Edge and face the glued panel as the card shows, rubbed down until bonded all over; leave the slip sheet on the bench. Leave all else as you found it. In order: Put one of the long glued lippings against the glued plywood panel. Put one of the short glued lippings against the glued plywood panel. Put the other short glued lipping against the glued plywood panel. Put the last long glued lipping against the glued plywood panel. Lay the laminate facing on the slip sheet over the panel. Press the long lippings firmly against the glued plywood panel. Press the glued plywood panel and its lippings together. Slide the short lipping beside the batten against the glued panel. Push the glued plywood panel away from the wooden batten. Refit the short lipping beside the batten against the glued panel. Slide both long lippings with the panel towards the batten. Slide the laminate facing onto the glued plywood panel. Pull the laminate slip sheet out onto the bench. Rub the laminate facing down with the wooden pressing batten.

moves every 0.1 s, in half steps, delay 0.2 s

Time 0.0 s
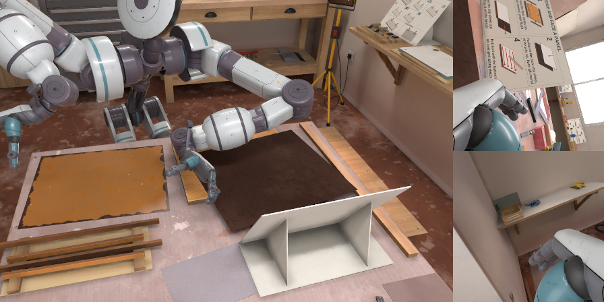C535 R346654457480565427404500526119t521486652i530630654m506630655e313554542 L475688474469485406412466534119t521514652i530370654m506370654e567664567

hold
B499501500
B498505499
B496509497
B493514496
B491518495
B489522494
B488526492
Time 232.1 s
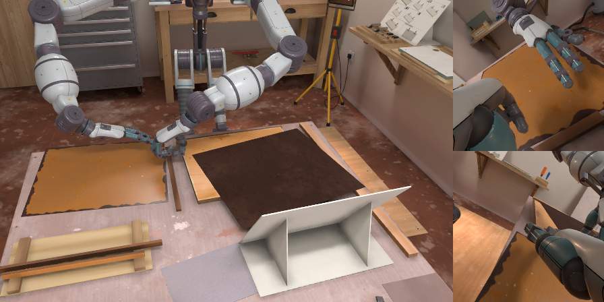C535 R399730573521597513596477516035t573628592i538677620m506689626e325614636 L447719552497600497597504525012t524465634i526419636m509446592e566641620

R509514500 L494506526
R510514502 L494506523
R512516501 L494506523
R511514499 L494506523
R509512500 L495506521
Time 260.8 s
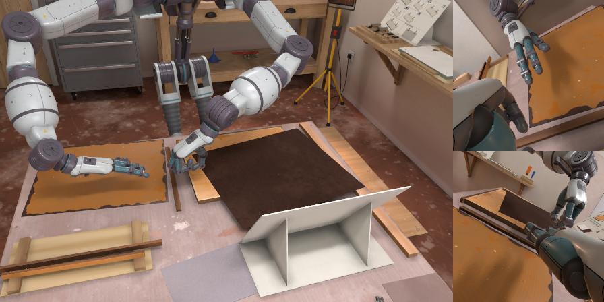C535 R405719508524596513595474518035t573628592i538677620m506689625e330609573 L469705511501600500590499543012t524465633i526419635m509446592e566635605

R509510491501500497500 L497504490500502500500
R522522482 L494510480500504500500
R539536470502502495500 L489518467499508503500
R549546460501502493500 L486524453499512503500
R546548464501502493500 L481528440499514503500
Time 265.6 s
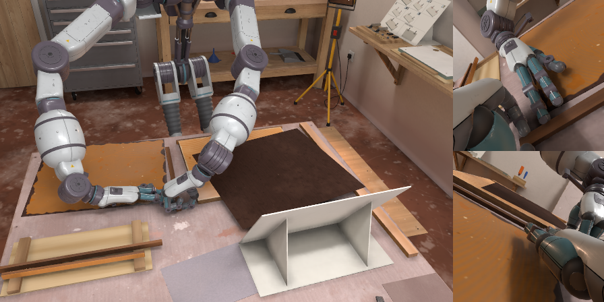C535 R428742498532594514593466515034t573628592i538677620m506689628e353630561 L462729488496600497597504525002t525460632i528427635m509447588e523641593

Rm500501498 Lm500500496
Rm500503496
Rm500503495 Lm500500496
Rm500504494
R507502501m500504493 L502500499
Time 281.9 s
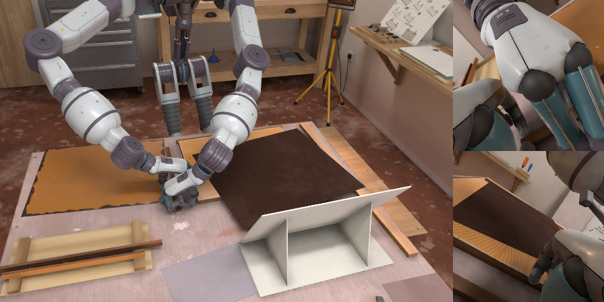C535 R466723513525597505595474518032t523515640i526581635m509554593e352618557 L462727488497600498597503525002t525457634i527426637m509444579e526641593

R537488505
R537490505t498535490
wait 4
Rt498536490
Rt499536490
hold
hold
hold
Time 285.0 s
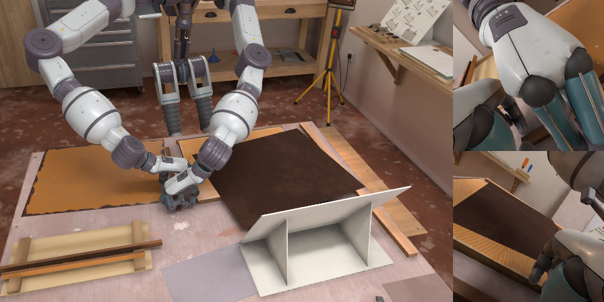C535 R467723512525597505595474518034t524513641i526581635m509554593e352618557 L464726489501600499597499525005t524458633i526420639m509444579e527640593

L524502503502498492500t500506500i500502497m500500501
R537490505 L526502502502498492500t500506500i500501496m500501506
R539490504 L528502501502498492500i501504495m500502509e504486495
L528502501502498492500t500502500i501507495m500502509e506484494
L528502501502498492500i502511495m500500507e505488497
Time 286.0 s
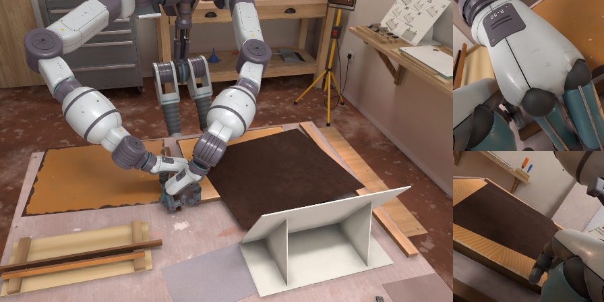C535 R467723512525597505595474518034t525512641i526581635m509554593e353618556 L467726490513599502596487526018t524465633i524408637m509446592e528636591

Li504525492
Li504526491
Li504527490
Li504528489
L535504502i505529488
R540488506t501540489 L539502504501498497500i505529487
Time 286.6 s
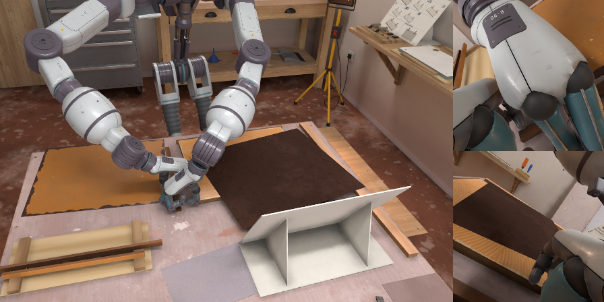C535 R467723512525597505595474518034t525513641i526581635m509554593e353618556 L466726489513599502596487526016t524465633i525411637m509446593e527636591

R540486506 L543502504502498495500i506530486
R542484507t500540489 L548502504i506531484
R542484507 L550500505503498496500
R544482506 L550502509503500496500i502532482
L551504511502500495500
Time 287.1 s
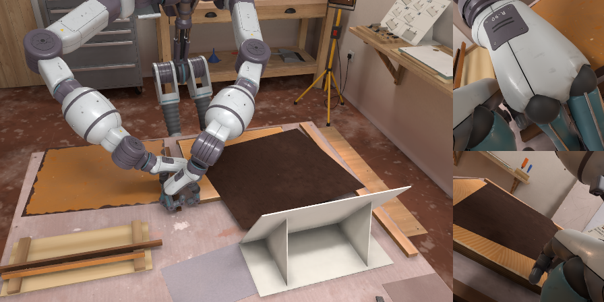C535 R467723512526597505595474518035t526512641i526581635m509554593e353617556 L467725489515599502595485526016t524465633i531410639m509446593e527635590

R542482507 Li500533481
L551504507
Li504534481
hold
Rt499542488 L554502499499498498500
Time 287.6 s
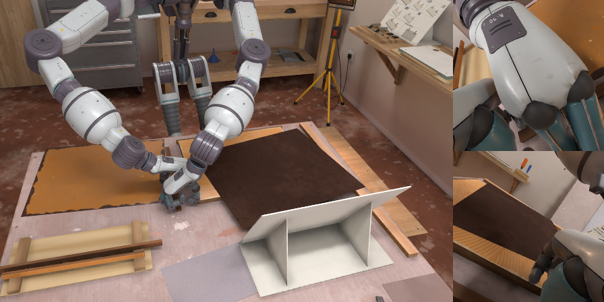C535 R467722512526596505595474518036t526511642i526581635m509554593e353618556 L466725490516599503595483525017t524465633i524409638m509446593e527635590

hold
hold
hold
hold
hold
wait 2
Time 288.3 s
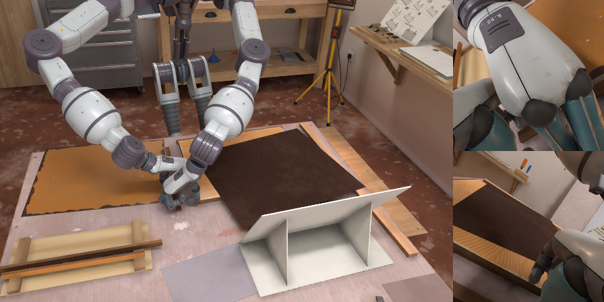C535 R467722512526596505595474518035t526512642i526581635m509554593e353618556 L466725490516599503596483524017t524465633i524409638m509446593e527635590

hold
hold
hold
Rt499543487
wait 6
Rt500543487
hold
Rt499543486
hold
Rt500543486
R542482507t499543486
R543480509t500543486 L556500502
R547478511 L558496503
R545480512t500528490 L552494504i504519489
R515498508t499493500 L510496506i497489507
Rt499485503 Li496483511
Rt499486503 Li497484509
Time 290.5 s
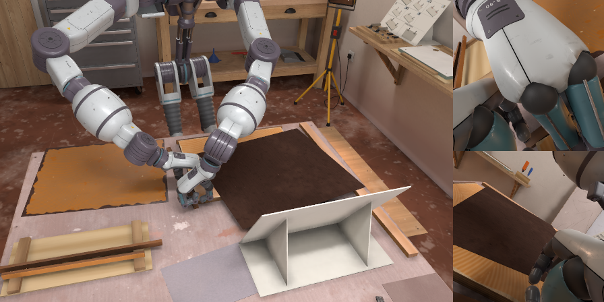C535 R478720514526596506594473520000t525550630i526581635m509554593e357617554 L478725492516599503595483527003t524465633i530438624m509446593e534635592

R495496498 Li498489506
Li499493504
hold
hold
hold
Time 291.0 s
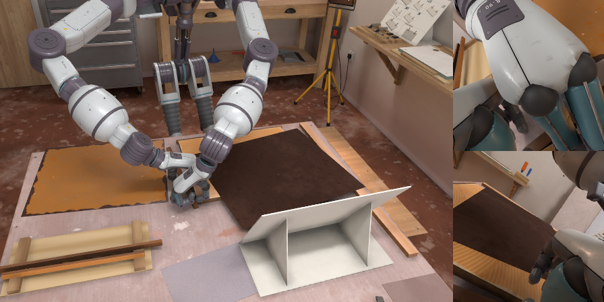C535 R475719514527596506594473519011t524536633i526581635m509554593e355617555 L475724491517598503595483527012t524465633i526419635m509446593e533634591

hold
R496496497 L497496499
R498496496 L497494499
hold
R500498500
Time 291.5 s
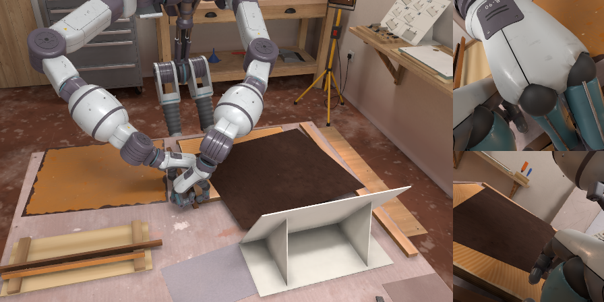C535 R474719513527596506594473519011t524536633i526581635m509554593e355617555 L474724491517598503595483527012t524465633i526419635m509446593e533634591

hold
hold
R498492501 L504498498498502505500
R496484502 L508496498498506513500
R493474504 L514496497496508518500
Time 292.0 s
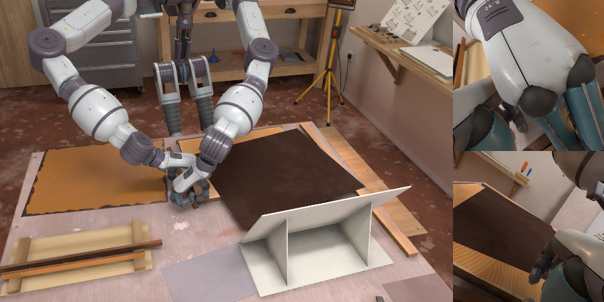C535 R474718514527596506594473519011t524536633i526581635m509554593e355617555 L475724491514599502596486525012t524465633i526419635m509446593e533635592

R490466507 L514496497493508522500
R484464508 L510502497496506518500
R477464512501502502500 L506506499498504510500
R458470523500504504500 L499506498
R436474529499506507500 L500508500
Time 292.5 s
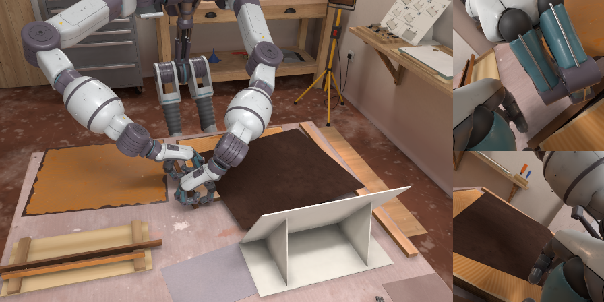C535 R470710516526596505594473519011t524536633i526581635m509554593e349611557 L477724490501600499598500520012t524465633i526419635m509446593e536639594

R422478537498506510500 L498506501
R418480542499508512500e436454546 L500506500
R416482542499508512500 L502508499
R415480541499508512500 L502508499
R415482541502508512500 L500508500
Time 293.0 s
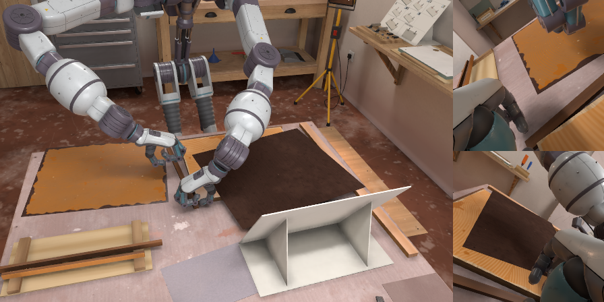C535 R447704526517599501598483512011t524536633i526581635m509554593e332600569 L477726490501600499598500520012t524465633i526419635m509446593e534640594

R419482539501508511500 L497506499
R436486532500506509500 L499506498
R457490521501502506500 L500504500
R480496509500500504500
hold
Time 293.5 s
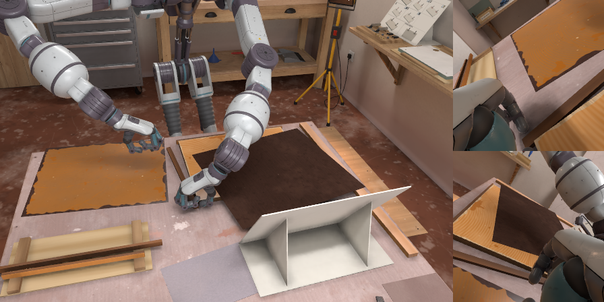C535 R430700534510600500599490506011t524536633i526581635m509554593e318595585 L476728490501600499598500520012t524465633i526419635m509446593e533641594

hold
hold
hold
hold
R503500501 L503500501
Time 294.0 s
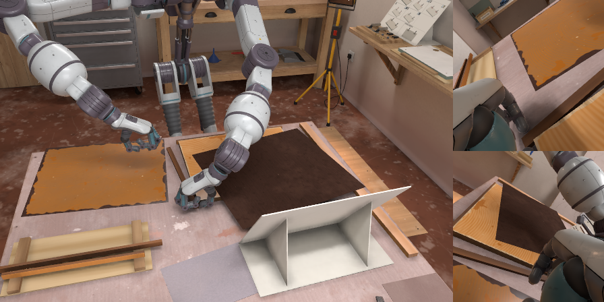C535 R430700534509600500599491506011t524536633i526581635m509554593e317595585 L477728490501600499598500520012t524465633i526419635m509446593e533641594

R504502503
L503502501
hold
hold
L500498500
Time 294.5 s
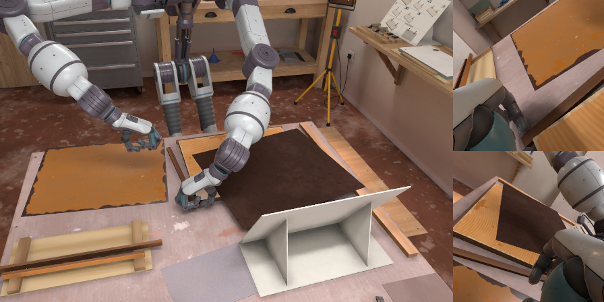C535 R430700535509600500599491506011t524536633i526581635m509554593e317595585 L477728490501600499598500520012t524465633i526419635m509446593e533641594

hold
L497500499
L494500497
L492500498
L492498498
L493500499
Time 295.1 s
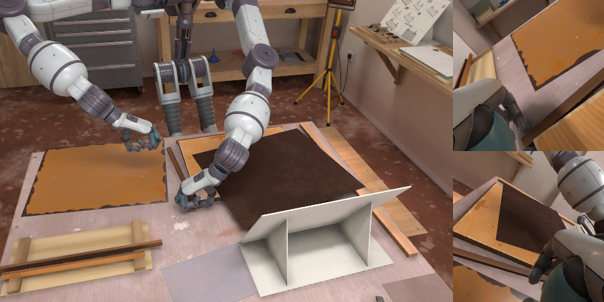C535 R430700535509600500599491506011t524536633i526581635m509554593e317595585 L476728490501600499598500520012t524465633i526419635m509446593e532641594

L493500499
L493500499
L495500498
hold
hold
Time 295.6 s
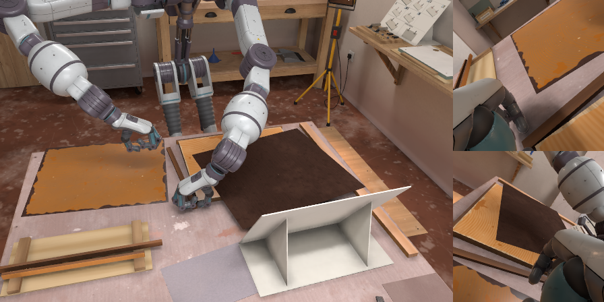C535 R430700535509600500599491506011t524536633i526581635m509554593e317595585 L474728490501600499598500520012t524465633i526419635m509446593e530641594

hold
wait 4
L497500499
L495500498
L494500497
L492500498
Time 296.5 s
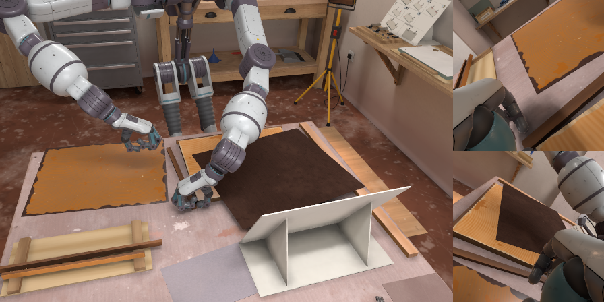C535 R430700535509600500599491506011t524536633i526581635m509554593e317595585 L474728489501600499598500520012t524465633i526419635m509446593e530641594

L493500499
L495500498
L497500499
hold
hold
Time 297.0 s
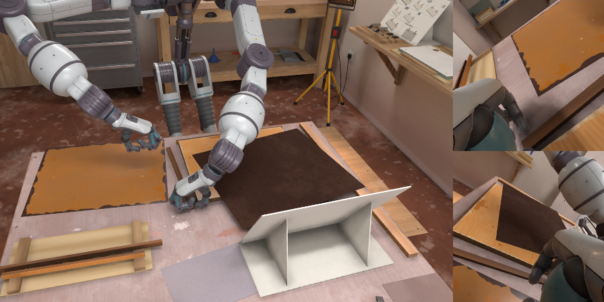C535 R430700535509600500599491506011t524536633i526581635m509554593e317595585 L472728489501600499598500520012t524465633i526419635m509446593e528640593

L497500499
L492500498
L489500497499500503500
L486502496
L484502495
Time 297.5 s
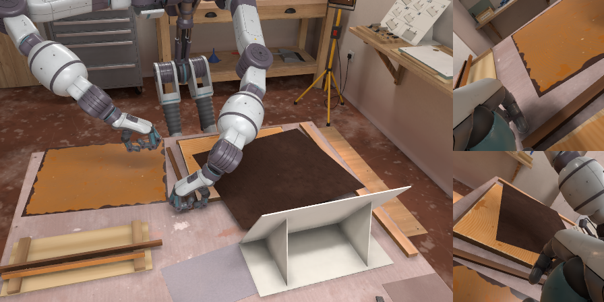C535 R430700535509600500599491506011t524536633i526581635m509554593e317595585 L471728489500600499598500520012t524465633i526419635m509446593e526640593

L482500496500498500500
L486500496
L485500497499498503500
L484500495
L486502496
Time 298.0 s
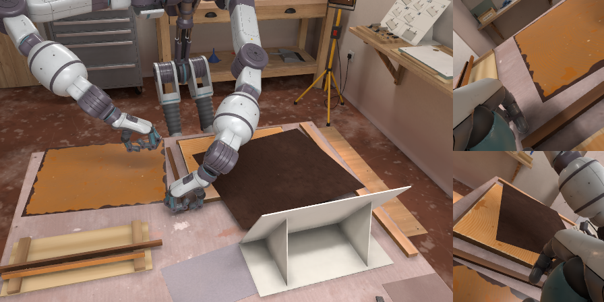C535 R430700535509600500599491506011t524536633i526581635m509554593e317595585 L467728488499600498598501521012t524465633i526419635m509446593e522640592

L488502499498498501500
L490502503498496501500e517502502
L494500506501496502500e517500502
L496500505
R500500500 L495502503499498503500
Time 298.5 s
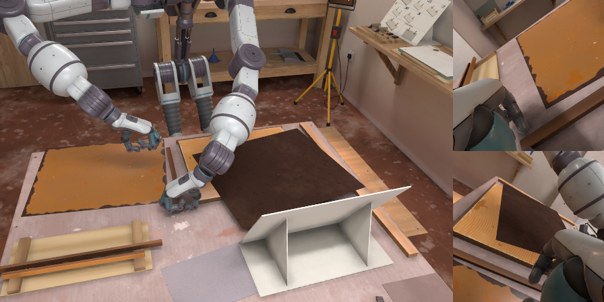C535 R430700535509600500599491506011t524536633i526581635m509554593e317595585 L463728487498600498597503524012t524465633i526419635m509446593e522640592

L494500501498498501500
hold
hold
hold
Lt500496500i500504500
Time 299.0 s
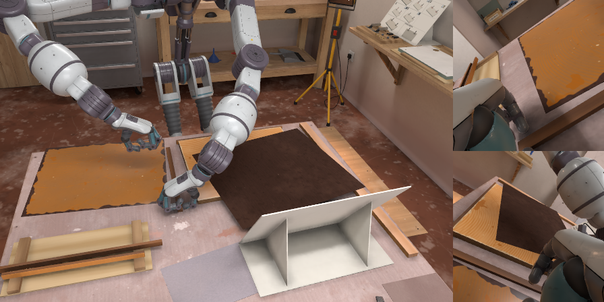C535 R430700535509600500599491506011t524536633i526581635m509554593e317595585 L462729488497600497597504525012t524465633i526419635m509446593e524641593

Lt500495500i500505500
Li500505500
Li500505500
Li500505500
Lt500501500i500501500
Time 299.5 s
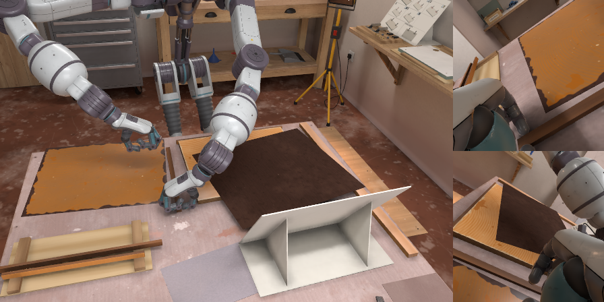C535 R430700535509600500599491506011t524536633i526581635m509554593e317595585 L462729488497600497597504525005t524460633i526424636m509446593e524641593

Lt500500499i500501499m500500499
Lt501498498i501503498m500500496
hold
Lt501496499i501504499m500500496
Lt500496499m500500496
Lm500500496
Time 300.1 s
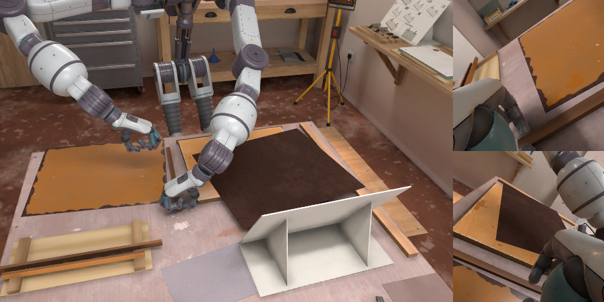C535 R430700535509600500599491506011t524536633i526581635m509554593e317595585 L462729488497600497597504525004t525461632i527427635m509446589e524641593

L500498500t500496499i500504499m500500496
Li500504498m500500496
Lm500500496
hold
Lm500499497
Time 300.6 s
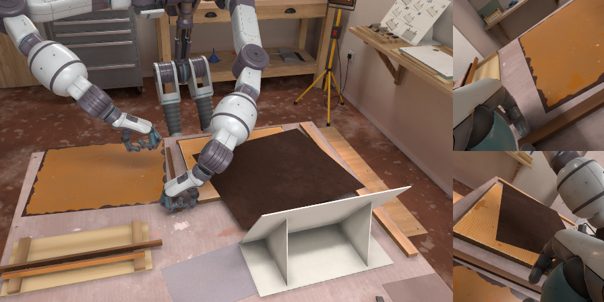C535 R430700535509600500599491506011t524536633i526581635m509554593e317595585 L462728488497600497597504525003t524460633i527427635m509445582e524641593

hold
hold
L500496500
L500494500
L502492499
L500492500
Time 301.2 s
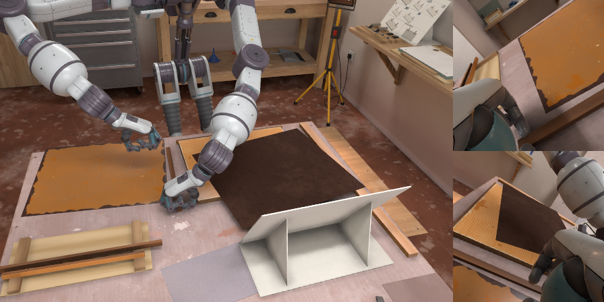C535 R430700535509600500599491506011t524536633i526581635m509554593e317595585 L462728488497600497597504525004t524460633i527427635m509444579e524641593

L500492500
L500492500
hold
hold
hold
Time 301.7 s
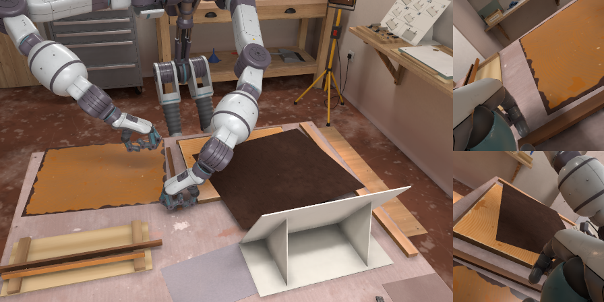C535 R430700535509600500599491506011t524536633i526581635m509554593e317595585 L463726488497600497597504525004t524460633i527427635m509444579e526640593

Lt500493497i501507497
Lt501489496i502510496
Li502510495
hold
Li502511495
hold
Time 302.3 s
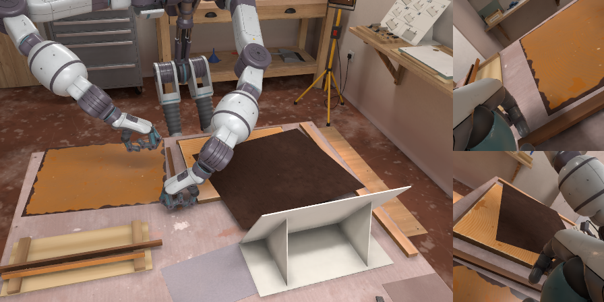C535 R430700535509600500599491506011t524536633i526581635m509554593e317595585 L463726488497600497597504525003t524460633i527427636m509444579e526640593

hold
L500496500
L500494500
L502490499
L502490499
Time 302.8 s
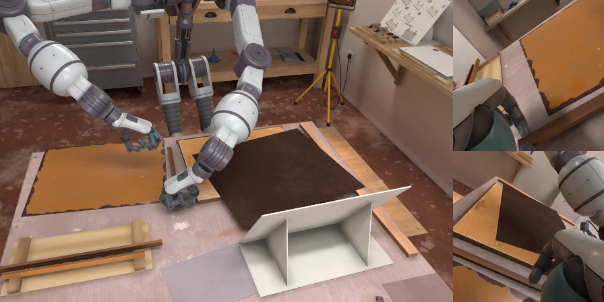C535 R430700535509600500599491506011t524536633i526581635m509554593e317595585 L463725488497600497597504525003t524460633i527428636m509444579e526640593

L501490497
L499490498
L499490498
L502490499
L502494499
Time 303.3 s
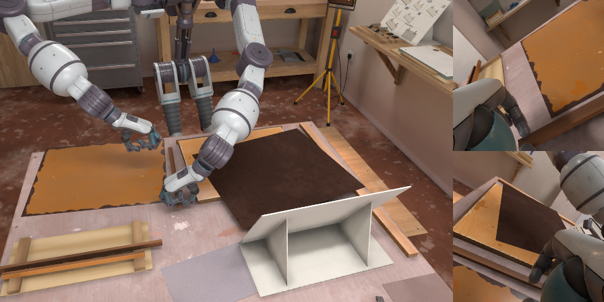C535 R430700535509600500599491506011t524536633i526581635m509554593e317595585 L462722487497600497597504525003t524460633i527428636m509444579e528639592

L501496497
L499498498
L499496498
hold
hold
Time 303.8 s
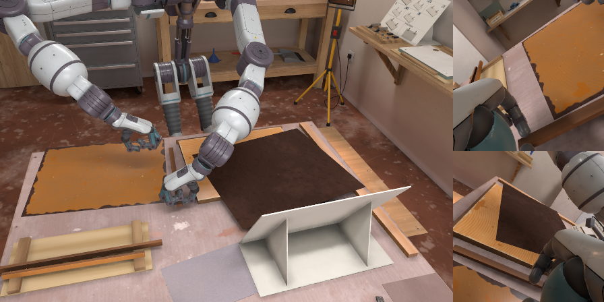C535 R430700535509600500599491506011t524536633i526581635m509554593e317595585 L463721487497600497597504525003t524460633i527428636m509444579e528638592

hold
R482492500501502497500
R459484499500504496500
R425472499500506491500
R398460500501508488500
